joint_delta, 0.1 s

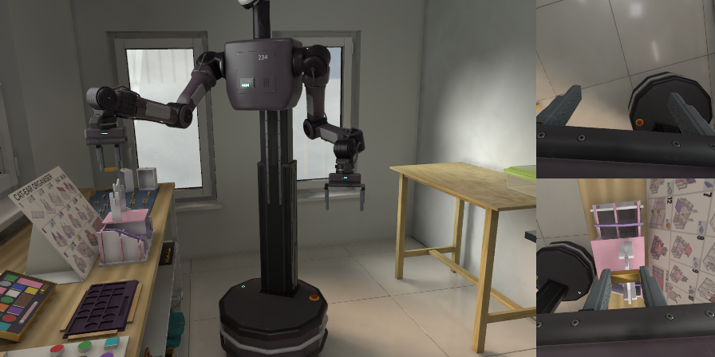R joints 48 6 -2 58 16 -107 -48, 651 -282 1032, -2 -1 -100, 50 -86 0, 35. L joints -31 -9 43 117 -61 -67 30, 244 372 831, 17 3 -99, 17 -99 0, 110. Torso joints 850. Base. Camera 1596 577 1251, -92 -33 -22, -34 94 -3

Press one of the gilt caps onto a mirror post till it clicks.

R501498497501501499503490 L505502505494495501500500 B500499499
